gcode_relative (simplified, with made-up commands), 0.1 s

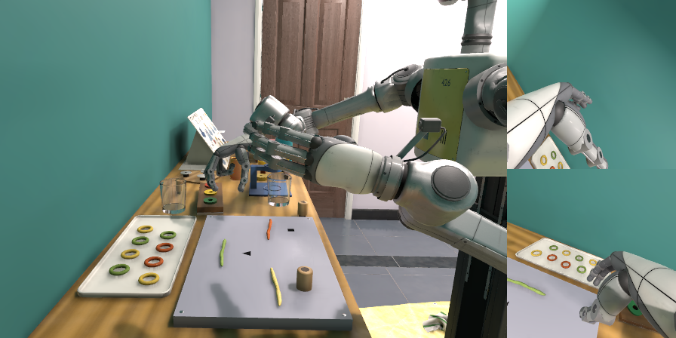R 658 -3 126, 2 33 -94, 100 -4 1, 52, tips 13 17 134, 26 85 136, 7 85 135, -11 43 71. L 547 367 326, 59 -79 17, -78 -61 -13, 104, tips 9 10 133, 25 -112 135, 7 -113 135, -11 -113 131. Camera 618 952 417, -3 -97 -25, -100 2 2

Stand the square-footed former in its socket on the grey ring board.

T1 G91 G1 X10.3 Y-21.3 Z3.0 A0.0 B0.1 C-2.0 S51.9
T2 G91 G1 X0.1 Y-0.4 Z0.1
